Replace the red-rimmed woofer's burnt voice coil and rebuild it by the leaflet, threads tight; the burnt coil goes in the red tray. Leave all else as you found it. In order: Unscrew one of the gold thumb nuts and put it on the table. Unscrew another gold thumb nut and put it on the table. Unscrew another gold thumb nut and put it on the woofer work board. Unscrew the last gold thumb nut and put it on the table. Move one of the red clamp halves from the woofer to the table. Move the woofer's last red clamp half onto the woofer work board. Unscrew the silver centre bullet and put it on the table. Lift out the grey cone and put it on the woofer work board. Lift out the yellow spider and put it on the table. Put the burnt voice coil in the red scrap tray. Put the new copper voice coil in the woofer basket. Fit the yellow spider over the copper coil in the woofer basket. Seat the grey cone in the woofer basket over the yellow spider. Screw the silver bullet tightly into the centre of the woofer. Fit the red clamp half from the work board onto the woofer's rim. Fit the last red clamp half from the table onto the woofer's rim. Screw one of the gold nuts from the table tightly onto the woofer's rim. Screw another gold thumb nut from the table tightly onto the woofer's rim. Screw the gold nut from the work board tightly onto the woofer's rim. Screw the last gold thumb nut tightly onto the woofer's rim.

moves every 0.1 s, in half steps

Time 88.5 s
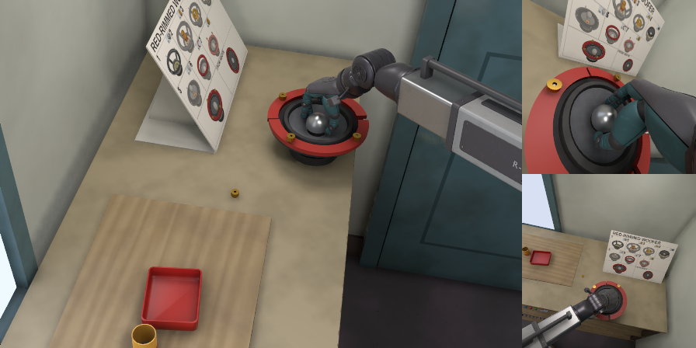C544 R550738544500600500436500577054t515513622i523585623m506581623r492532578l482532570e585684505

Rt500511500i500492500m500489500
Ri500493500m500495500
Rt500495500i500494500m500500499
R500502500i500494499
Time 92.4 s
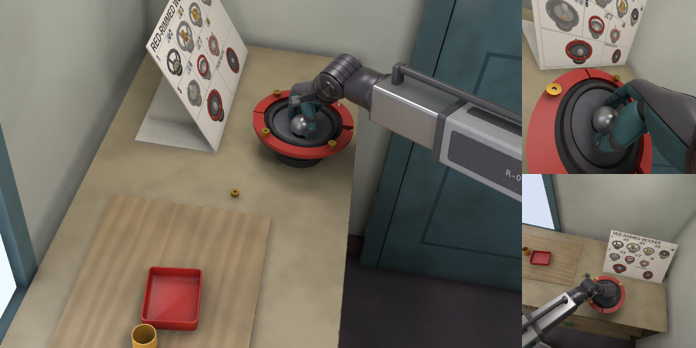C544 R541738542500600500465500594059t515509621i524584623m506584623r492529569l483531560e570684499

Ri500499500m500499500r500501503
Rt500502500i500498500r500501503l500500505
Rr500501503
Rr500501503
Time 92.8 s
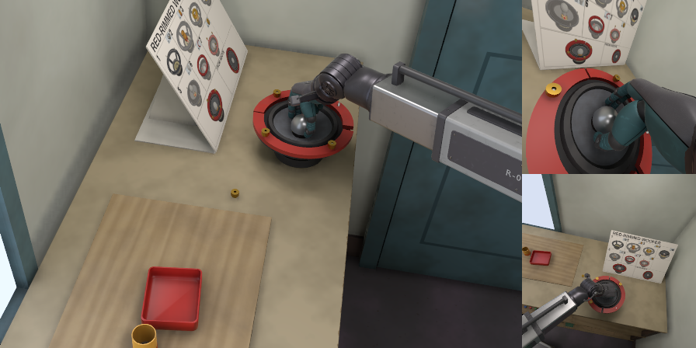C544 R541738542500600500465500594057t515512622i524583623m506584623r492530575l482531567e570684499

R498496499r500501503l500501502
R498476499l500501502
R497452501501504498500t500501500i500498500m500498500l500501502
R487440494501526498500t500504500i500494500m500495500
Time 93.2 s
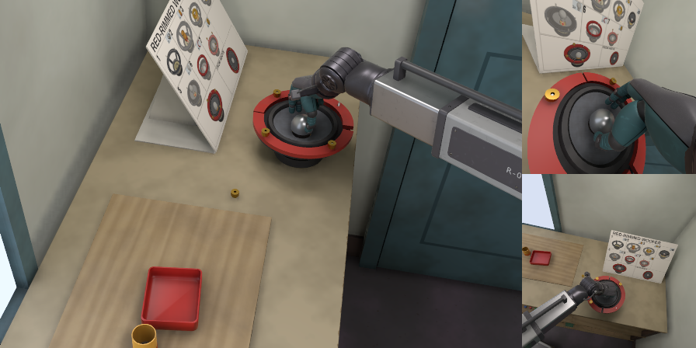C544 R541733542500600500466500594056t515512622i524583623m506583623r492531578l482532570e570680498

R476444486500552500500t500508500i500491500m500491500
R467464482500574500500t500511500i500489500m500489500
R462488477501586498500i500489500m500489500
R459500476501590498500t500506500i500495500m500495500
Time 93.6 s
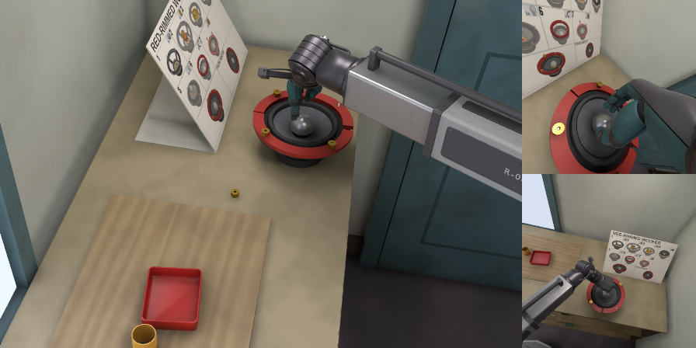C544 R535725538500600499515501599035t515522622i524571623m506572623r492531578l482532570e553673493

R459502476503592499500t500504500i500496500m500496500
R459502474501592498500t500502500
R460502472501592498500i500499500m500499500
R461502475501588498500t501508498i499495499m500495498r500499499l501500499
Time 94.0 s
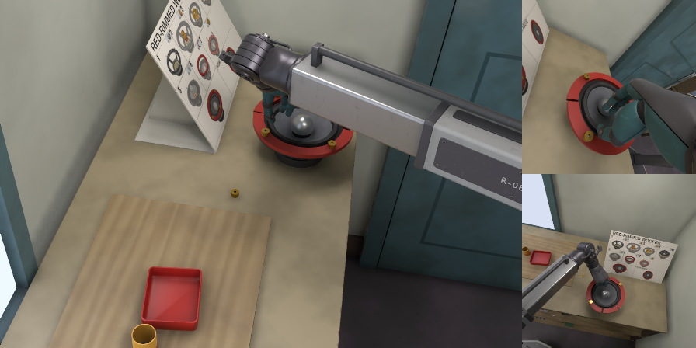C544 R526725532500600501575500567028t515525622i524568623m506568623r492531578l482532570e528674495

R463506475498584499500t500501500i500500499m500499500r499500500l501500500
R473514482498564499500t500504499i500498500m500498499
R483520490498540499500t499498501i501503501m500502501
R494514495498518499500
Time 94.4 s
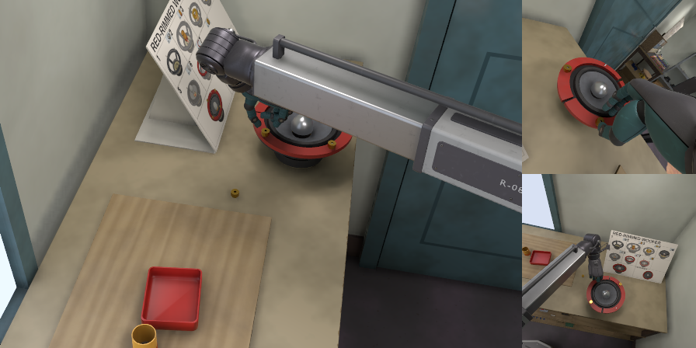C544 R520728528500600501597500525022t515529621i524566623m506566622r491531578l482532570e515676502

R498506499498506499500
hold
hold
R500508500500508500500t500501500i500498500m500499500
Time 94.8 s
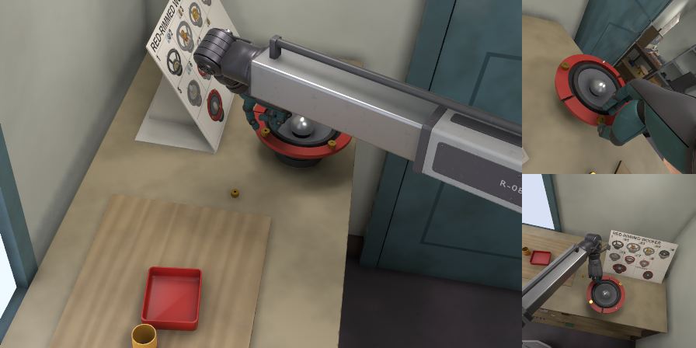C544 R520729528500600500598500522026t515527622i524568623m506567623r491531578l482532570e514677503

R500516500500516500500
R499522502500514500500
R499520502t500501500
R500512500
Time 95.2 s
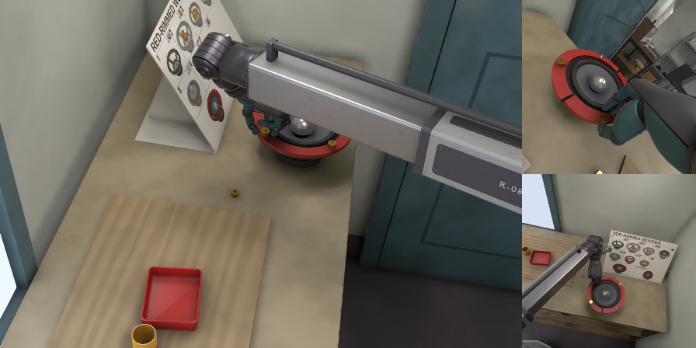C544 R520732528500600500599500513023t515528622i524566623m506566623r491531578l482532570e513680505

hold
hold
Rt500504500i500494499m500496500
Rt500505500i500493499m500495500
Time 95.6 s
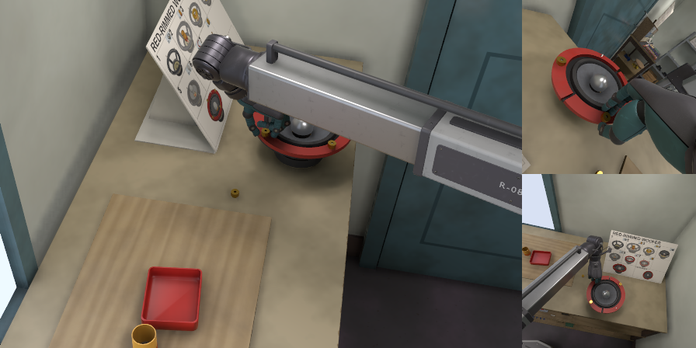C544 R520733527500600500599500513019t515530622i524563623m506565623r491531578l482532570e513681505

Rt500505500m500495500
Ri499500500
Rt500506498i499499500m500498499r500500499
Rt501511496i499496499m500495498r501499496l501500497
Rt501509496m500496498l502499496
Rt501510496i499495499m500495498r500499496
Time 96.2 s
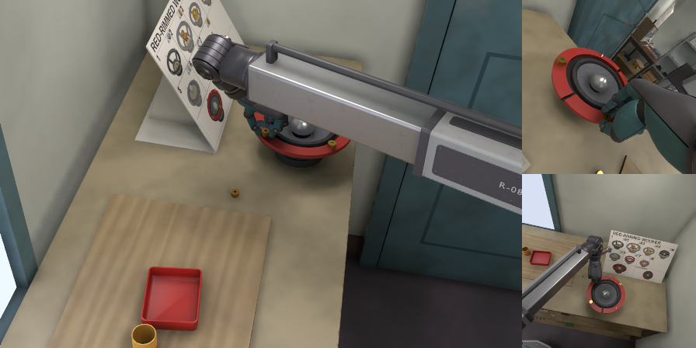C544 R520733527500600500599500514011t515535622i524561622m506561623r491531577l482532569e513681505

Rt501511495i499494498m499494497r500499496l502500496
Rt501513495i499493498r500499496l501499496
Rt501515495i499492498m499492497r500499496
R500498500500476500500r500499496l501499496
R500498500500434500500r500499496
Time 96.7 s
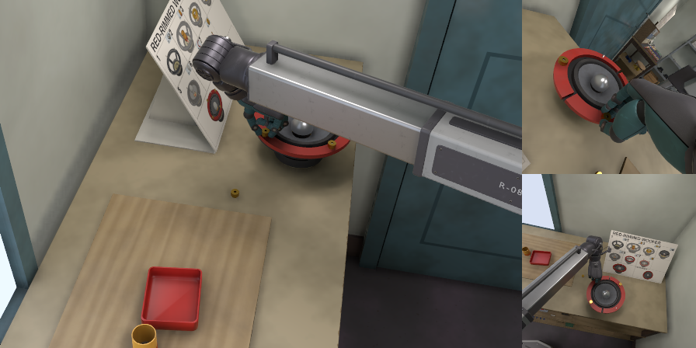C544 R520733528500600500599500516010t515535621i524560622m505560622r492530572l483530562e514681503

R500498500500406500500t501515494i498492498r500499496l501500497
R500498500500398500500t501517493i498492498m500491496r500499496
R501498498500396500500t502518492r500500496l500501498
R503498499500394500500i499492498r500500496
